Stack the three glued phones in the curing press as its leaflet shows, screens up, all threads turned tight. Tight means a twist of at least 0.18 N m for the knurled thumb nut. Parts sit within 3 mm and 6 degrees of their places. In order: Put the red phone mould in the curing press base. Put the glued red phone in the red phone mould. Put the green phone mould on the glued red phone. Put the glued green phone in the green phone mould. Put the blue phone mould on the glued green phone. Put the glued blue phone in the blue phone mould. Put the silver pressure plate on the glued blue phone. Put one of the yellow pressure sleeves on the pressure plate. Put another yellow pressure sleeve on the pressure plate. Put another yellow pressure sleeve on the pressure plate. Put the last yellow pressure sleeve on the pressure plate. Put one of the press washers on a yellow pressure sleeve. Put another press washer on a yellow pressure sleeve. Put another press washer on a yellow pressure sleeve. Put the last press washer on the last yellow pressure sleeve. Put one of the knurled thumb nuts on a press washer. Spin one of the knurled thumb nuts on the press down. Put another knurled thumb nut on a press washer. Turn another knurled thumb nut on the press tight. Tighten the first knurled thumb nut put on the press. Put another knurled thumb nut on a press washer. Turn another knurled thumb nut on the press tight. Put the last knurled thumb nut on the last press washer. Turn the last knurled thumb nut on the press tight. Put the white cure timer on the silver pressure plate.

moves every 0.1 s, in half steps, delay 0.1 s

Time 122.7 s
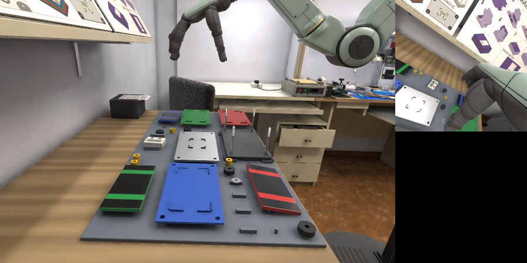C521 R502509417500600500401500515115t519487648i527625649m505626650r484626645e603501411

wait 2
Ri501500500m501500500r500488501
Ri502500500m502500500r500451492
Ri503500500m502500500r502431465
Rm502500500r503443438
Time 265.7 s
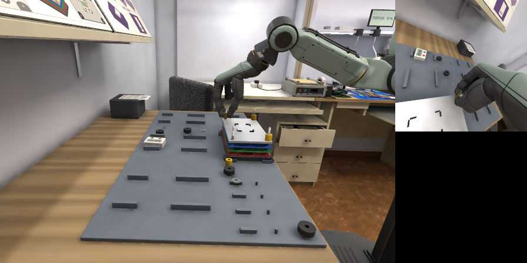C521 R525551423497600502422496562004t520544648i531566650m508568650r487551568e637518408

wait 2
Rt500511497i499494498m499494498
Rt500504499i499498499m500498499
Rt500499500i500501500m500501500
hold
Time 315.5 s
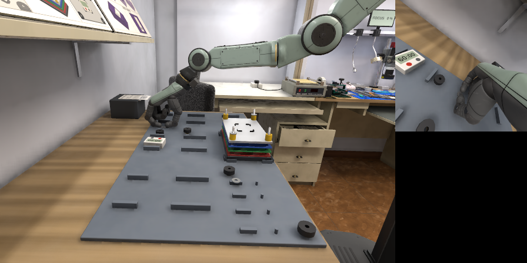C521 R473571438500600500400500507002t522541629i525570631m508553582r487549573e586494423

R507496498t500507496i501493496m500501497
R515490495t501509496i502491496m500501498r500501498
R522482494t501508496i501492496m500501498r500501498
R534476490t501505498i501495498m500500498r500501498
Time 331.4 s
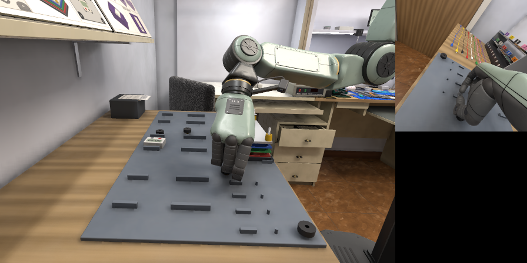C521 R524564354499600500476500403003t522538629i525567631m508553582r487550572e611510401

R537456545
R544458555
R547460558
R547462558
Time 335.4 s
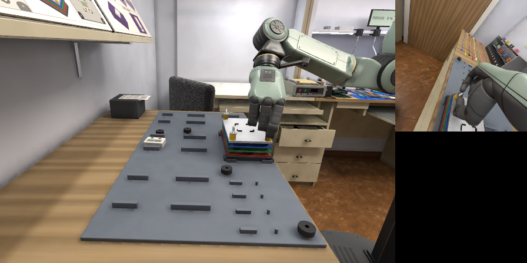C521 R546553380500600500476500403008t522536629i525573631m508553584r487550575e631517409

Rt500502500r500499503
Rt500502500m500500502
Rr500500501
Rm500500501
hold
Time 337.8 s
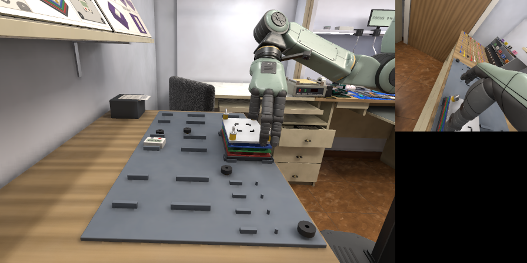C521 R546549380500600500476500403115t520487648i531625649m508625650r487548580e630517409

R471462517500518500500
R456468524500528500500t500501500i500498500m500498500
R447480530501534499500t500505501i500495501m500494500
R444490530501534499500t500508501i500493500m500491500
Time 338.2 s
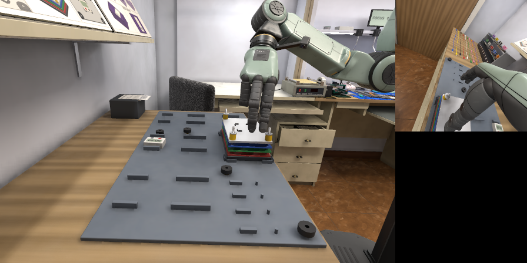C521 R541542383500600500466500406115t520487648i531625649m508625650r487548580e626515410

R444496530501534501500t499510500i500491500m500490500
R446500529500534503500t499510500i500490500m500490500
R447504530501536501500t500510500i500490500m500489500
R446506531501536501500t500510500i500490500m500489500
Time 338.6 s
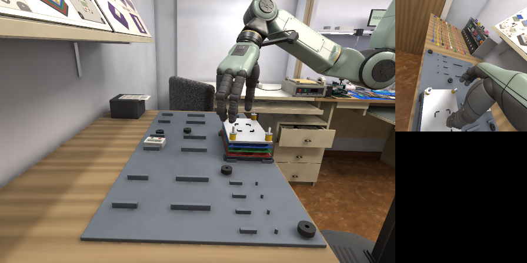C521 R527540390501600500440500420095t519499648i531613650m508613649r487548580e621514411

R444510530501534501500t500511500i500490500m500489500
R444510530501534501500t500511500i500490500m500489500
R444510530500536503500t500511500i500489500m500489500
R444514530500536503500t500510500i500489500m500490500
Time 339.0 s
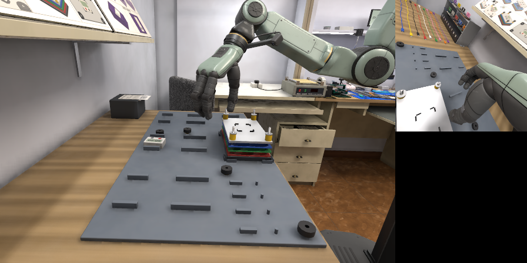C521 R515542397501600500421501439068t519512649i531600650m508598650r487548580e616512412

R444514530501534501500t500509500i500489500m500490500
R444514530501534501500t500509500i500494500m500495500
R446516529501536501500t500508500i500495500m500495500
R446516529501536501500t500503500i500496500
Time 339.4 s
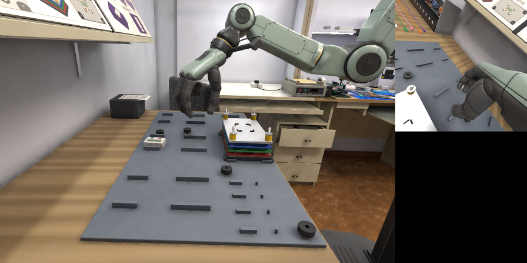C521 R502545404501600500408501462043t519524649i531586650m508586650r487548580e610510412

R446516529501534501500t500499500i500499500m500501500
R444518530501534501500t500503500i500498500m500498500r500500499
R444520530501536501500t500501500i500499500m500499500r499500500
R444520530501536501500t500502500i500498500m500499500r499500500
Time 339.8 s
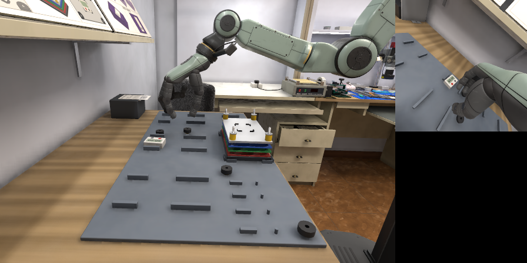C521 R490548411501600499401501488038t519528649i531584650m508585650r487548579e603507412

R446520529503534503500i499500500m500499500r500500501
R447518527503534503500i500501500
R457516523501528501500i500501500
R468514517501520501500
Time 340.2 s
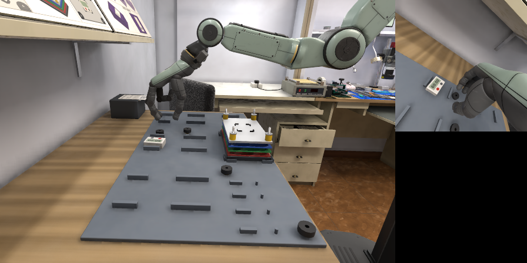C521 R478552417501600500401501515034t519529649i530583650m508583650r486548580e594501412

R485508508501510501500
R496502502
hold
hold
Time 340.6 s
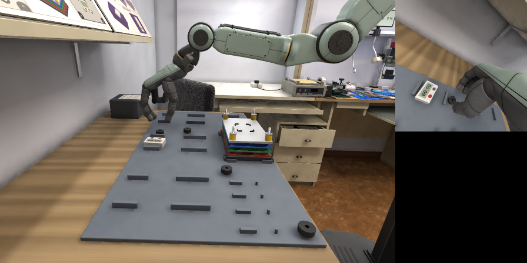C521 R474554419501600500403501524034t519529649i531583650m508582650r486548580e590498412

R500516497
R500530497
R501534499499500501500
R500530500
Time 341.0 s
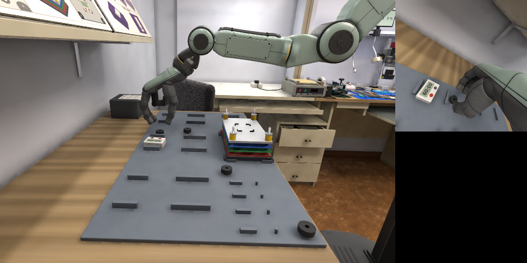C521 R474558419501600500403501524034t519529649i531583650m508582650r486548580e590498412

R501526501
R500522500
R500518500
R501514499
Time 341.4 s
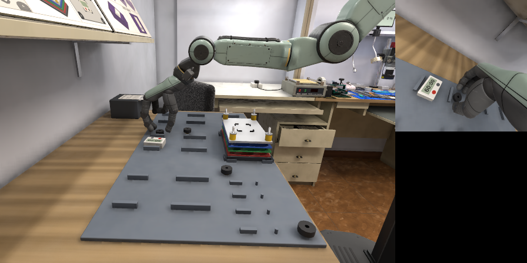C521 R474564419500600499403500524034t519529649i531583650m508582650r486548580e590498412

hold
R500502500
Rt500502500i500498500m500499500
Rt500505500i500495500m500496500
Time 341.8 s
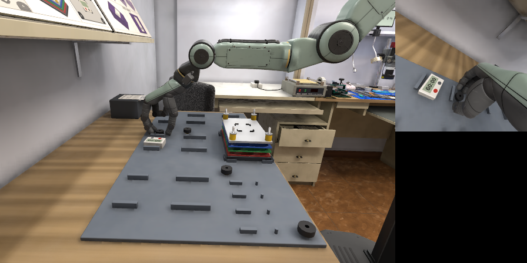C521 R474565419500600499403500524034t519530649i531583650m508582650r486548580e590498412

Rt500505500i500495500m500496500
Rt500505500i500495500m500496500
Rt500504500i500495500m500496500
Rt500504500i500495500m500496500
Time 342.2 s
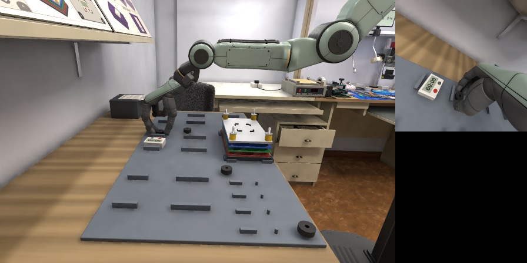C521 R474565419500600499403500524023t520535649i531577650m508578650r486548580e590498412

Rt500504500i500495500m500496500
Rt500501500i500499500m501500500
Rt500505498i500498499m500499499r500500499
Rt501511497i499496498m500496498r500500496
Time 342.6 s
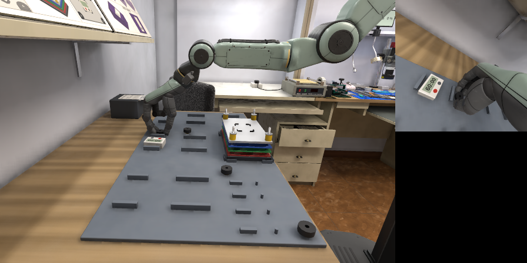C521 R474565419500600499403500524020t519536649i531574650m508576650r486548580e590498412

Rt501513496i499494498m499494498
Ri499494498r500500496
Ri499493498m500494498r500500497
Rr500500497
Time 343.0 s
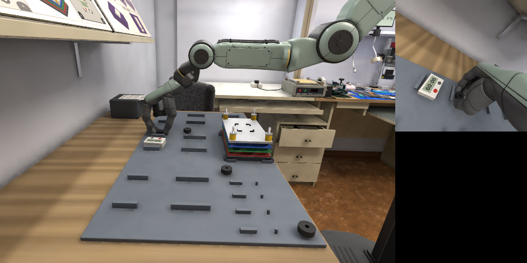C521 R474565419500600499403500524017t519539648i531574650m508575650r486548575e590498412

Rr500501497
Rr500501497
hold
R500498500t502512497i499494498r500501497
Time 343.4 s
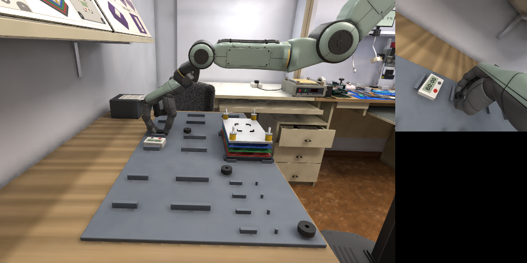C521 R474565419500600499403500524017t519538648i531573650m508575650r486549571e590498412

R503486500
R506474500500498500500
R517462499500494500500r500501498
R531454502500490500500
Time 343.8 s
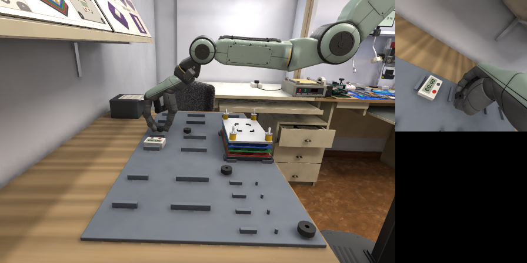C521 R475561419500600500403500522017t520538648i531573650m508575650r486550569e591499412

R548450504500484500500
R562448504500478500500
R578452505500474500500
R591458506499470499500
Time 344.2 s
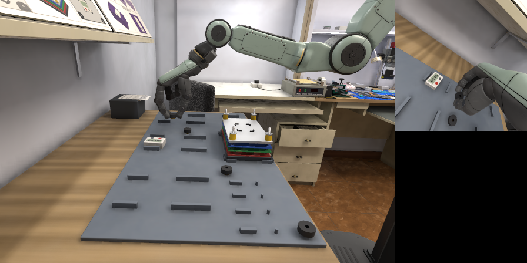C521 R484552419499600500401499512017t520538648i531573650m508575650r486551567e600505413

R596464505499468499500
R596468505499466499500
R598472507500466497500
R601478507500466497500
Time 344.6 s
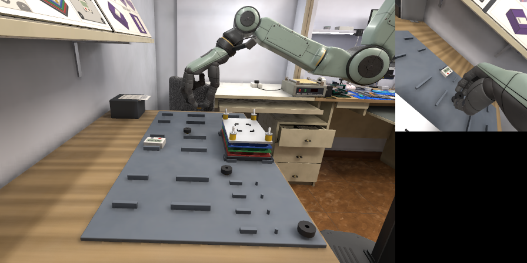C521 R507542421498600500401498485017t520538648i531573650m508575650r486551567e616512415

R602482505499464499500
R602486505497464497500
R598492507497466497500
R589498507500470497500
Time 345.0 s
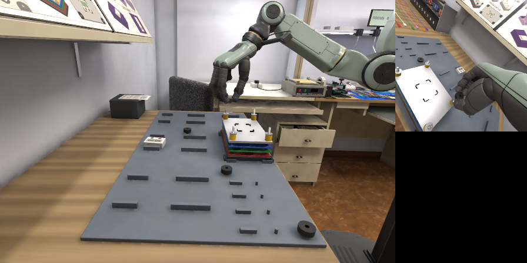C521 R529538422498600499409497459017t520538648i531573650m508575650r486551567e629516415

R577506506500474497500
R562512504500478497500
R544518503500484497500
R526520502499490499500
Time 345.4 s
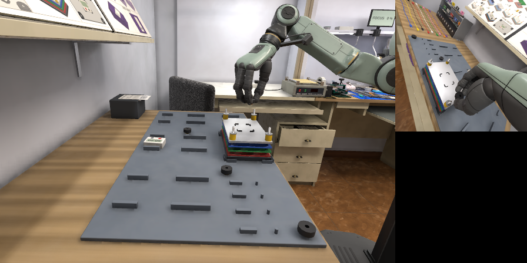C521 R544539423498600499417497444017t520538648i531573650m508575650r486551567e639518413

R510514501
R503504500500500497500
hold
hold
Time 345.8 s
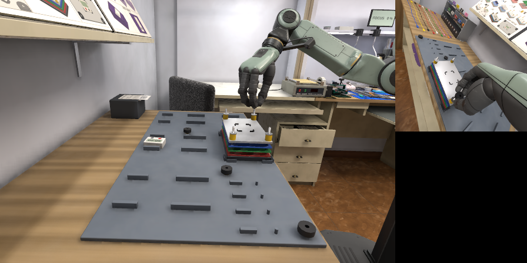C521 R548542423499600498419498441017t520538648i531573650m508575650r486551567e641518412

hold
R500502500
R501506499
R501508499
R500510500t503512497m499493497r500501500
